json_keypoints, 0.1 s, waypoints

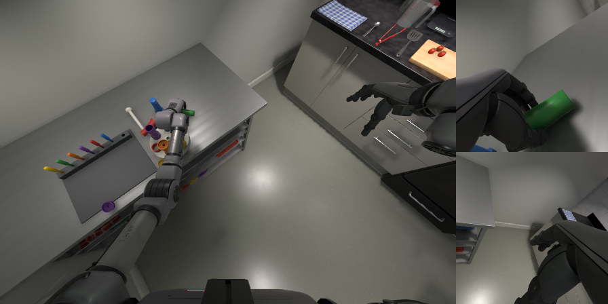R 486 -386 1226, 0 0 -100, 100 0 0, 96, tips 15 -12 123, 26 105 124, 5 106 125, -16 106 122, -40 102 103. L 737 252 887, 31 6 -95, -95 11 -30, 32, tips 15 -23 125, 22 -69 126, 5 -70 126, -11 -40 66, -27 -37 59. Base. Head 0 69. Camera 216 0 1614, 36 0 -93, 0 -100 0
{"right": {"points": [485.8, -386.1, 1345.8, 427.8, -386.1, 1225.8, 543.8, -386.1, 1225.8], "thumb": [15.0, -12.1, 123.1], "index": [25.9, 105.4, 124.4], "middle": [5.0, 106.3, 125.3], "ring": [-16.1, 106.2, 121.7], "little": [-39.7, 102.0, 103.2]}, "left": {"points": [700.3, 245.1, 1001.1, 712.5, 254.8, 879.4, 761.6, 249.1, 894.8], "thumb": [15.0, -22.6, 124.7], "index": [22.4, -69.0, 125.7], "middle": [5.0, -69.7, 125.6], "ring": [-11.3, -40.1, 65.8], "little": [-27.0, -37.4, 59.4]}, "base": [0.0, 0.0, 0.000], "head": [0.003, 1.201]}

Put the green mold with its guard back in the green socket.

{"right": {"points": [485.5, -385.9, 1346.6, 427.6, -385.9, 1226.5, 543.6, -385.9, 1226.6]}, "left": {"points": [701.1, 245.0, 1002.1, 720.1, 253.9, 882.6, 754.0, 249.9, 893.1], "thumb": [17.0, -41.6, 119.7], "index": [21.4, -60.0, 122.7], "middle": [5.0, -60.7, 121.7], "ring": [-11.3, -40.1, 63.4], "little": [-27.0, -37.4, 56.4]}, "base": [-0.3, 0.5, 0.000], "head": [0.006, 1.201]}
